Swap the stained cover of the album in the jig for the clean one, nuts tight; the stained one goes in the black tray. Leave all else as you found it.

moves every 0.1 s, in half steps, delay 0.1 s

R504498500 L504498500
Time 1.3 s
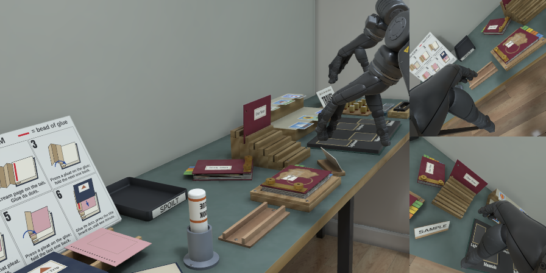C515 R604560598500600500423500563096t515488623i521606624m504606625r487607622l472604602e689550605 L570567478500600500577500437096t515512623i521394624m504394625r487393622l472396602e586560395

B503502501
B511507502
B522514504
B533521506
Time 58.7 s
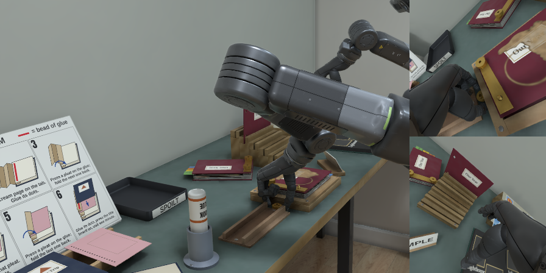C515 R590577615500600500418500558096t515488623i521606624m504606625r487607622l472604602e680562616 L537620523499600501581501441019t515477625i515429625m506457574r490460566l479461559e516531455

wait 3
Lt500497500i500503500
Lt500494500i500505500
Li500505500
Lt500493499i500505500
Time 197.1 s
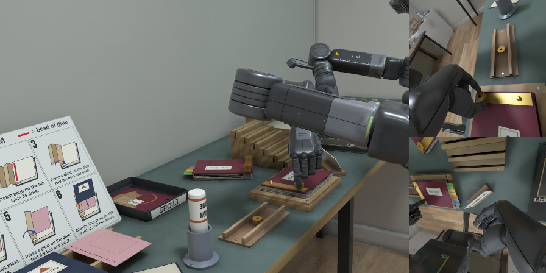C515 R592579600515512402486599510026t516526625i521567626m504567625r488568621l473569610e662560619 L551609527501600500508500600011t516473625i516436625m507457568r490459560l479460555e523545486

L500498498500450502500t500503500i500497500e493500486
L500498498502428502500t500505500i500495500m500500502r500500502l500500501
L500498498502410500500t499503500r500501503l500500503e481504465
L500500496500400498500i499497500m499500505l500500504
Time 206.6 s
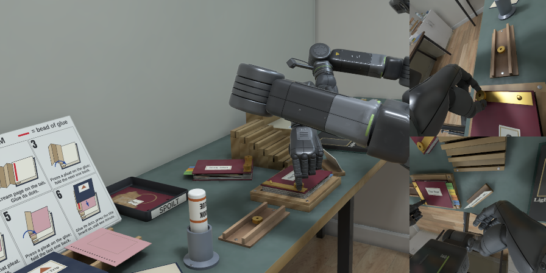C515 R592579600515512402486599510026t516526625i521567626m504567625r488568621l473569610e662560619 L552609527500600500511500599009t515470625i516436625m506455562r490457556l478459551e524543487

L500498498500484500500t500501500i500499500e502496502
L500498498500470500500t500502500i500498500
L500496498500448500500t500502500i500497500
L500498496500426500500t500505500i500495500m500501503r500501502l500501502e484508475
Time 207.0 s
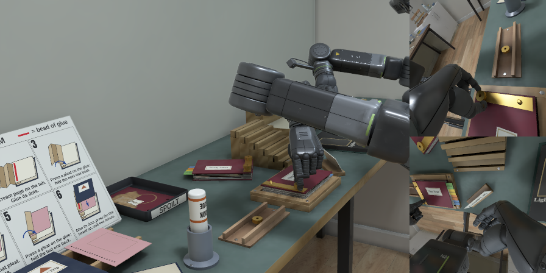C515 R592579600515512402486599510026t516526625i521567626m504567625r488568621l473569610e662560619 L552609527500600500499500600012t515472625i516434625m506455563r490457556l478459551e523542486

L500500496502410500500m500500506r500502506l501503503
L500498498502400500500m500500506r500501504l501502505e474504446
L500498498502396498500i499499500m500500506r500503504
L500498498500394498500m500501505r500502504l500501503e475498428
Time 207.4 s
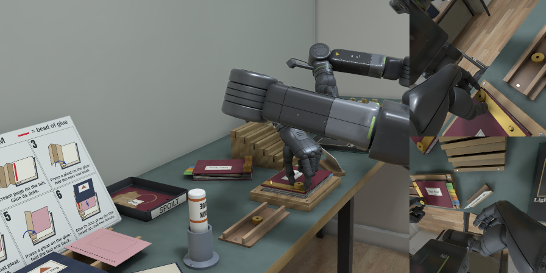C515 R592579600515512402486599510026t516526625i521567626m504567625r488568621l473569610e662560619 L552609527499600501431499572019t515477625i516429625m506456570r490459561l479461555e517544474

L500498496500396500500m500500502l500500502
L500496496502398500500m500500502l500500502e484486413
L500498496502396500500r500499502
L500498496502396500500l500500501e498474414
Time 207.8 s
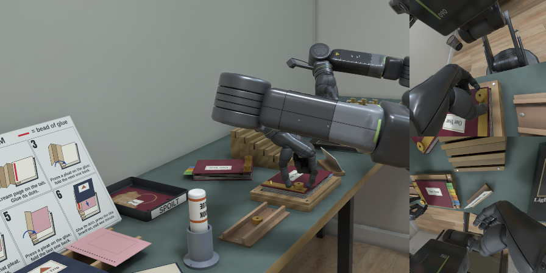C515 R592578600515512402486599510026t516526625i521567626m504567625r488568621l473569610e662560619 L551609527499600500400499502019t515477625i515429625m507456573r490461565l478461558e513541456

L502500498502398500500
L502498498502398500500e517446433
L502496498502400498500l501500501
L502496498502412500500e547398488
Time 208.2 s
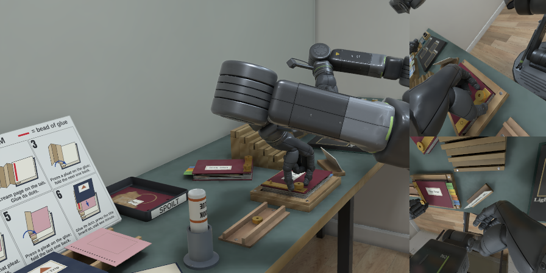C515 R592579600515512402486599510026t516526625i521567626m504567625r488568621l473569610e662560619 L551609527499600500427499432019t515477625i515429625m507456574r490460566l478461559e517530442

L502496500502442500500
L502496500502468500500
L500498500500478498500
L500498498500480500500
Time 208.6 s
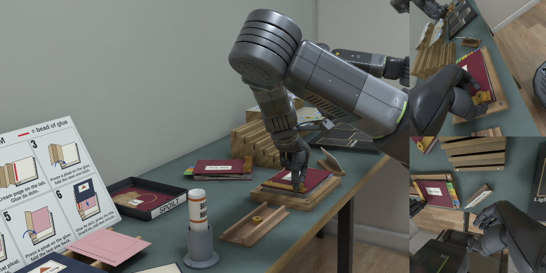C515 R592579600515512402486599510026t516526625i521567626m504567625r488568621l473569610e662560619 L552609527500600500459500409019t515477625i515429625m507456574r490460566l479461560e525515445

L500498498500480500500
L500498496500480502500e528466520
L500498496500482500500e515482509
L502498496500482500500e506494504
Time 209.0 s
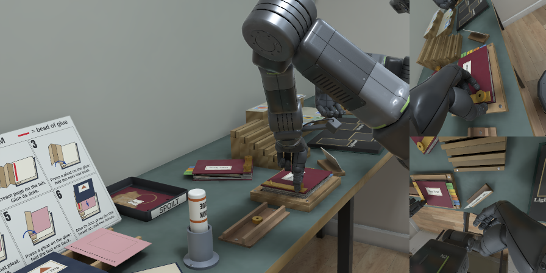C515 R592579600515512402486599510026t516526625i521567626m504567625r488568621l473569610e662560619 L552609527499600500473500404019t515477625i515429625m507456574r490460566l479461560e531508449

L502500498500480500500
L502498500502478500500
L502498498500466500500
L500498496500444500500
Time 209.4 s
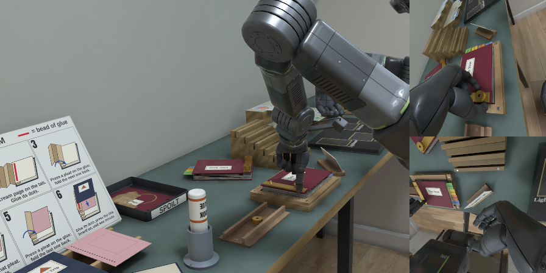C515 R592579600515512402486599510026t516526625i521567626m504567625r488568621l473569610e662560619 L552609527500600500488500401019t515477625i515429625m507456574r490460566l479461560e525514444

L498498498502428500500e471546508
L498496500502414500500
L502496502500402500500e502500582
L502498500500396500500e522484609
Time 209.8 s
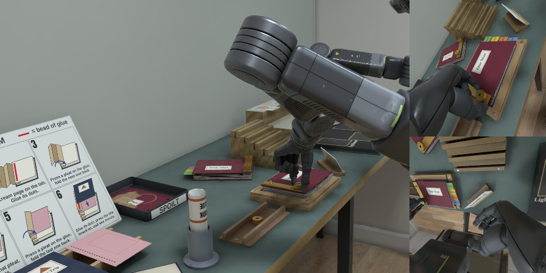C515 R592579600515512402486599510026t516526625i521567626m504567625r488568621l473569610e662560619 L551609527500600500544500410019t515477625i515429625m507456574r490460566l479461560e522520452

L500500498500394500500
L500500498500394500500e538488611
L502500496500392500500e534506602
L502500496498394500500
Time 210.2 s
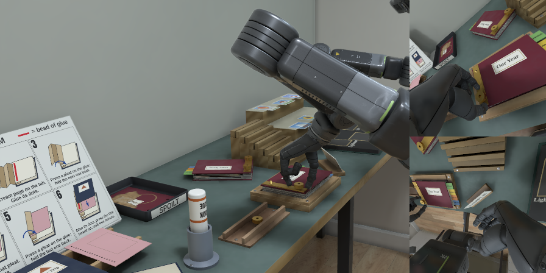C515 R592579600515512402486599510026t516526625i521567626m504567625r488568621l473569610e662560619 L552609527500600501595501468019t515477625i515429625m507456574r490460566l479461560e528519475

L500502496498396498500
L500498496498406500500
L502498496498424500500
L502498496500448500500e512506523
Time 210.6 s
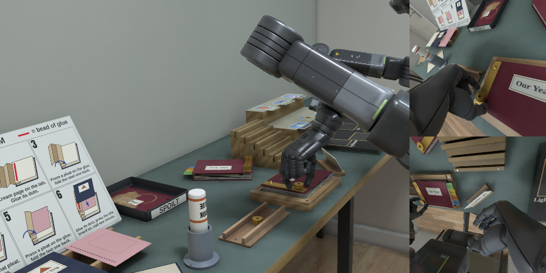C515 R592579600515512402486599510026t516526625i521567626m504567625r488568621l473569610e662560619 L551609527499600500592500539019t515477625i515429625m507456574r490460566l479461560e532523486

L502500496500468500500t500497500i500502500
Lt500494500i500505500
L500500498500500498500t500494500i500505500
L500498498500510498500t500495500i500505500
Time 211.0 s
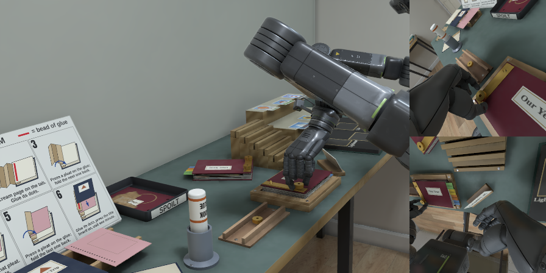C515 R592579600515512402486599510026t516526625i521567626m504567625r488568621l473569610e662560619 L552609527499600500582501557014t515473625i515432625m507456574r490460566l479461560e533523488

L502498496500518500500t500497499i500503499
L500498496502538502500t501487496i502512496m500500498r500500498l500499498
L500498498502562500500t502477492i504521492m500500497r500500497l500500497
L500496498500582500500t503471488i505528489m500500497r500500497l501500497e487486463
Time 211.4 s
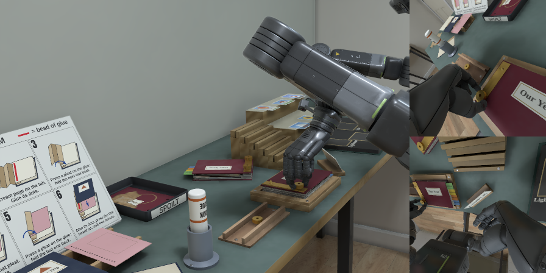C515 R592579600515512402486599510026t516526625i521567626m504567625r488568621l473569610e662560619 L552609527500600501593500538008t516469624i516436625m507456573r490460565l479461559e532522484

L500496498500596500500t503468486i505531486m500500497r500500497l501500497
L500496496500602500500m500500497r500500497e471492428
L500498496500606500500t502472488i505528488m500500497r500500497l500500498
L500498498500604502500t501475490i504525490m500500497r500500497l500500498e463506400
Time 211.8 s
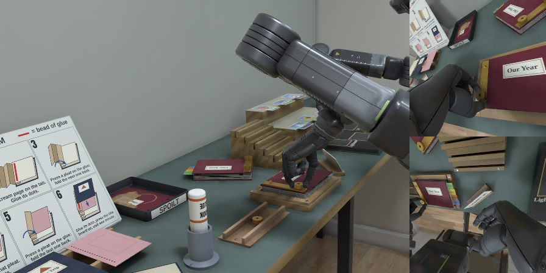C515 R592578600515512402486599510026t516526625i521567626m504567625r488568621l473569610e662560619 L552609527500600500594500467007t516468624i516436625m507456569r490460561l479461555e525520469

L500498498502604502500t501478492i503522492m500500497l500499498
L500496498500604500500t501481493i503519493m500500497r500499497l500499498e474518386
L500498498500602500500t501484494i503517494m500500497
L500498498500586500500t501486495i503515495l500499499e499500432
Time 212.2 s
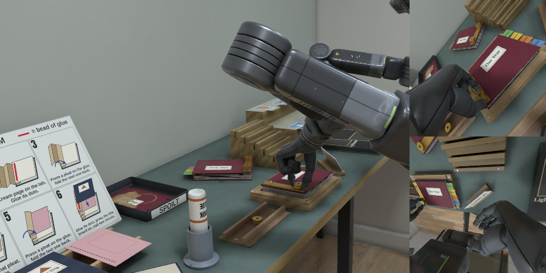C515 R592579600515512402486599510026t516526625i521567626m504567625r488568621l473569610e662560619 L552609527500600500551500414007t516468624i515436625m507456565r491460558l479460553e520523451

L500498498500566498500m500499498r499499499l500499499
L500498498500556498500t501483494i503519493l500499499e521464490
L502498498500554498500t501479492i503523491r499499499l500499499e535442513
L500496498502546500500t502476491i504526490r500498499e529456518
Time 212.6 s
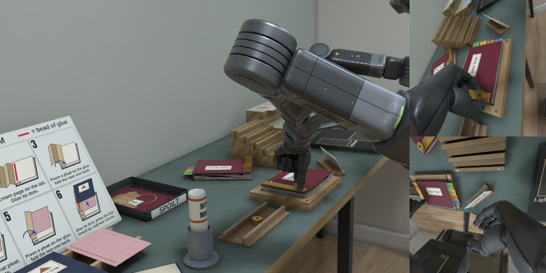C515 R592579600515512402486599510026t516526625i521567626m504567625r488568621l473569610e662560619 L552609527500600499492499400008t516468623i515435625m507455563r490458557l478459551e524516443

L498496500502536500500t503475490i505527489e496508496
L500496500500534500500i505526489
L500498498500536500500t502476491i504524491e454582469
L500498498500536500500e458586477
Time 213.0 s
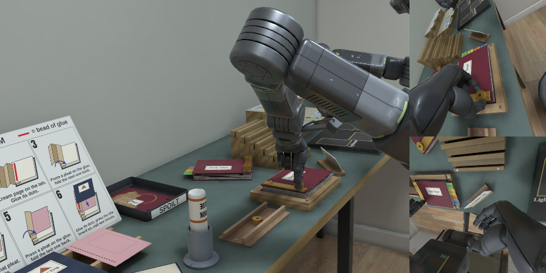C515 R592579600515512402486599510026t516526625i521567626m504567625r488568621l473569610e662560619 L552609527500600500465500406008t516468624i515436625m507455562r490457556l478458551e519524440

L502498498500538502500t502478492i504522492e465584485
L502498498500556502500t502480493i504520493e466604497
L500498498500578500500t501482494i503518494
L500498498500594500500t501483494i502517494
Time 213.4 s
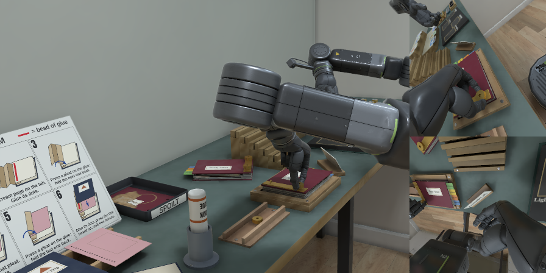C515 R592579600515512402486599510026t516526625i521567626m504567625r488568621l473569610e662561619 L551609527499600500433499426008t516469624i516436625m507455562r490457556l478458551e512545440

L502496498500600500500i502517494
L504496498500604500500e498528586
L504498498500606500500i503518494
L504498498500606502500t501481494i503519493e513506595
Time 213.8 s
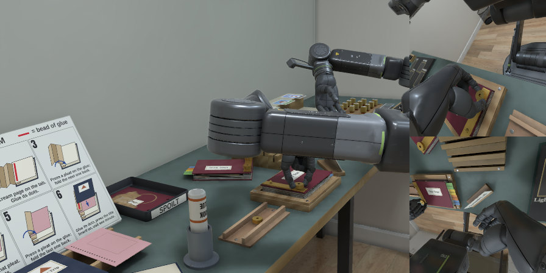C515 R592578600515512402486598510026t516526625i521567626m504567625r488568621l473569610e662560619 L551609527500600500400500492008t516469624i515436625m507455562r490457556l478458551e511553457

L502498496500604502500
L502498496500606502500t502479493e525486590
L502498496500608502500
L502496496498606504500e534472576
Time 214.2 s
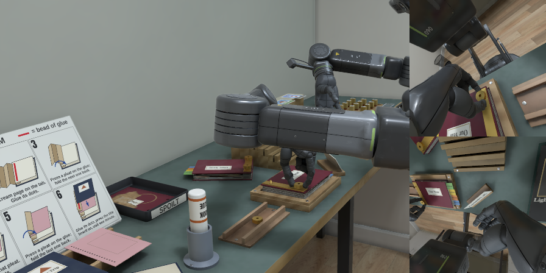C515 R592579600515512402486599510026t516526625i521567626m504567625r488568621l473569610e662560619 L552609527501600501424500565009t516470624i515437625m507455562r490457556l478458551e516552475

L500498496498604504500e535460562
L500498496500596504500
L500498496500580504500e523478534
L500496496500558502500i503519493e522462522
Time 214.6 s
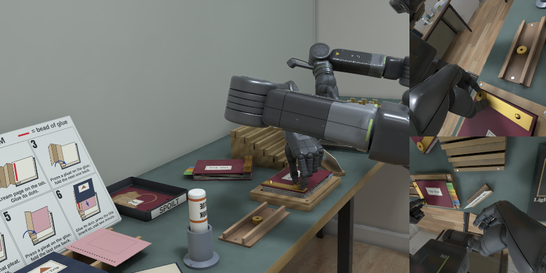C515 R592579600515512402486599510026t516526625i521567626m504567625r488568621l473569610e662560619 L552609527501600500487500599008t517470624i515437625m507455562r490457556l478458551e522546485

L500496496500538502500
L500496496500520502500
hold
hold
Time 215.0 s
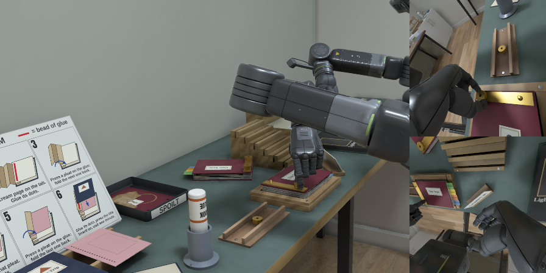C515 R592579600515512402486599510026t516526625i521567626m504567625r488568621l473569610e662560619 L552609527500600500512500599008t517470624i515437625m507455562r490457556l478458551e524543487

L500498496500498502500t499485495i502513496
L500498496500494502500t500496499i501504499
L500498498500488502500t500501500i500499500e502492500
L500498498502478500500t500501500i500499500
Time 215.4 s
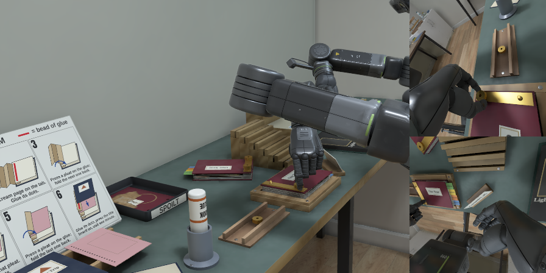C515 R592579600515512402486599510026t516526625i521567626m504567625r488568621l473569610e662560619 L552609527500600500509500600010t516471624i515436625m507455562r490457556l478458551e524542487

L500496498502458500500t501501500i500498500
L500496498502434500500t501502500i500498500
L498498498500414500500t500505500i500496500m500501502r500501502l500501501e482506467
L498500496500402498500t499505500i500496500m500501506r500502504l500502504
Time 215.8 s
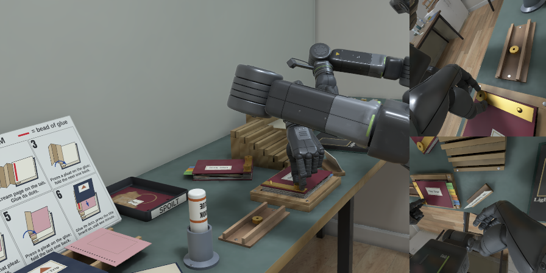C515 R592579600515512402486599510026t516526625i521567626m504567625r488568621l473569610e662560619 L552609527499600501470499596014t517473624i515433625m507455563r490457556l478458551e521543482

L500498496502396500500m499500507r500503505l500501503e474502442
L500498496502396500500t499501500m499500506r500501505l501501505
L500498498502396500500m500500505r500500504e476496424
L500498496502398498500t499500500m500501504r500499503l500500503
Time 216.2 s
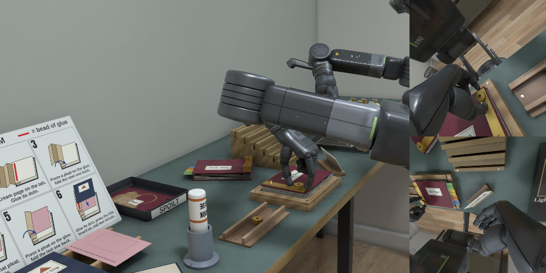C515 R592579600515512402486599510026t516526625i521567626m504567625r488568621l473569610e662560619 L552609527499600500412499547019t516477624i515430625m506456570r490459562l478460556e515543467

L500496496502396498500m500500502r500500502l500500502e485488409
L502498496502396500500m500500502r500500502l500500502e496474414
L502498498500396500500
L500498498502396500500r500501501e513454425
